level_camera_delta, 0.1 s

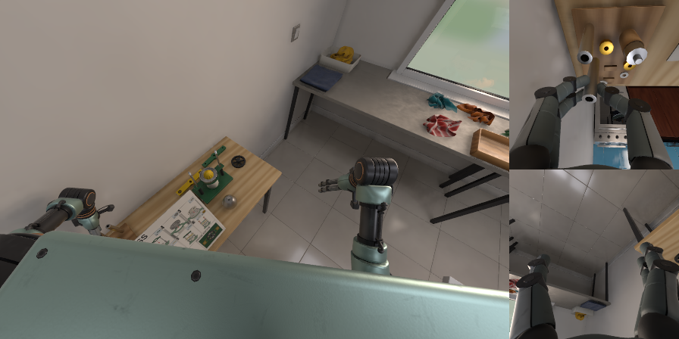R 329 579 278, 15 96 26, -98 12 13, 126, tips 0 -75 146, 12 74 147, -12 74 147. L -671 757 156, -30 91 -30, 72 1 -70, 9, tips 0 11 145, 12 -14 146, -12 -16 146. Base. Camera 892, 0 85 53, 100 0 0

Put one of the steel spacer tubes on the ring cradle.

R501500500500500500500t500500500i500500500m500500500 L541478510500500500491t500487494i500510496m500512495 B500500500
